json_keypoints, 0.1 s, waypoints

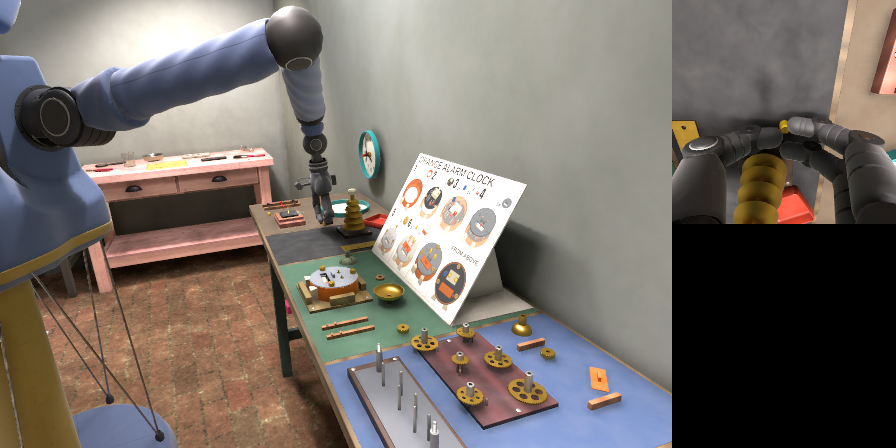R 514 -695 839, 4 -7 -100, 86 51 0, 0, tips 0 -13 159, 15 13 161, -15 6 158. Base. Camera -761 -1134 1281, 90 29 -32, 29 -96 -6
{"arm": {"points": [508.4, -687.3, 958.8, 504.9, -700.3, 839.1, 522.3, -690.0, 839.2], "thumb": [0.0, -13.2, 158.5], "index": [15.2, 13.0, 161.4], "middle": [-15.2, 6.1, 157.8]}, "base": [0.0, 0.0, 0.000]}

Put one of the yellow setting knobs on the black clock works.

{"arm": {"points": [466.8, -694.0, 969.2, 463.0, -706.2, 849.4, 480.7, -695.9, 849.6], "thumb": [0.0, -8.6, 154.9], "index": [15.2, 4.9, 157.3], "middle": [-15.2, 6.3, 157.5]}, "base": [0.0, -0.1, 0.001]}
